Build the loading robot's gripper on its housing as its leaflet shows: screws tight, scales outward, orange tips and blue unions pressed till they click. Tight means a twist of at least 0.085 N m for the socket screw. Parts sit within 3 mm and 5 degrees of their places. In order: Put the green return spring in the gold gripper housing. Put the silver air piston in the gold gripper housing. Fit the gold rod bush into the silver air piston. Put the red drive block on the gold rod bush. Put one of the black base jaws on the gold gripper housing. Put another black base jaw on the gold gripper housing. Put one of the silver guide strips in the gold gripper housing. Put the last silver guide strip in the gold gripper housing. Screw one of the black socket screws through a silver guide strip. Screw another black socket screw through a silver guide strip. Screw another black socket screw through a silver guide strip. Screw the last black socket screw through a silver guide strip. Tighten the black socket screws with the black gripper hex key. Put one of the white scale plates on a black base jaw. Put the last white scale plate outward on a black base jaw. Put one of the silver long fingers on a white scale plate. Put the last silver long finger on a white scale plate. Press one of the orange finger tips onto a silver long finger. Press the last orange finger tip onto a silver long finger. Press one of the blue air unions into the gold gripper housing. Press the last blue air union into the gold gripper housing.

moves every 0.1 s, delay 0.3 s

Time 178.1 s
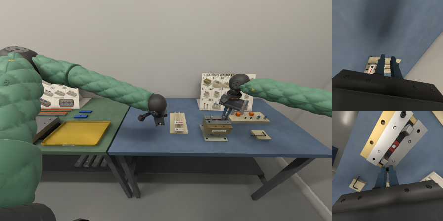C535 R591606383499600501432499574008e675551288 L491610378500587550481451585016e371523356

R499498498500553500500
R499498498500547500500
R499498498500530500500
R499498499500510500500
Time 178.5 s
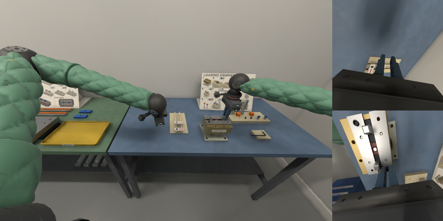C535 R591606383500600501495499600008e675549288 L491609378500587550481451585016e371522356

hold
hold
R500498499500500500510
R500498499500500500505
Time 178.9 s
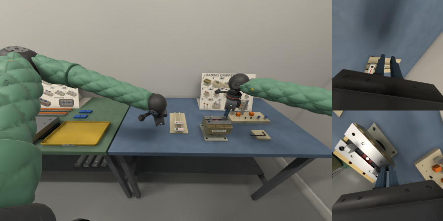C535 R591606383500600501549499587008e675549288 L491610378500587550481451585016e371523356

hold
hold
R499499498500488500500
R499499499500467500500e496501506
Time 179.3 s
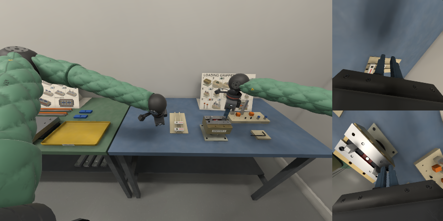C535 R591606383501600501549499587010e675549288 L491610378500587550481451585016e371523356

R500499499499453500500
R500498499499449500500
R499499499500448500500
R499499499500448501500e498501503
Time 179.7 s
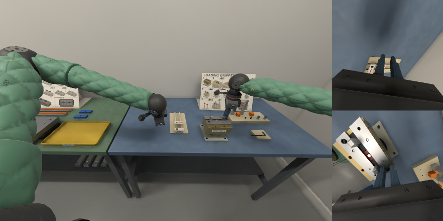C535 R591606383500600501527499596013e675549288 L491610378500587550481451585016e371523356

R499498499500449501500
R500497499500449500500
R500497499500448500500
R500499499500448500500e498503504
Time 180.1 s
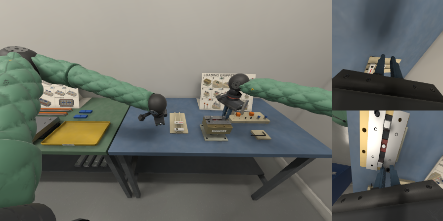C535 R591606383500600500450500587013e675549288 L491609378500587550481451585016e371522356

R499499499501449500500
R499499499500447500500
R499499499500447500500e498503504
R499498499500448500500
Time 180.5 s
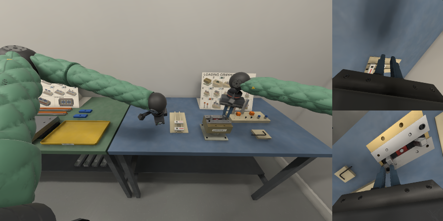C535 R591605383500600500404500527013e675549288 L491608378500587550481451585016e371522356

R500498499500449500500
R500499499500447500500
R500498499500448500500e496502506
R499499499500448500500
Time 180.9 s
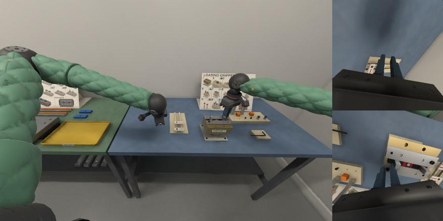C535 R591606383500600500409500458013e675550288 L491609378500587550481451585016e371522356

R499499499500449500500
R500499499499448500500e497503505
R500498499499448500500
R499498499500449500500
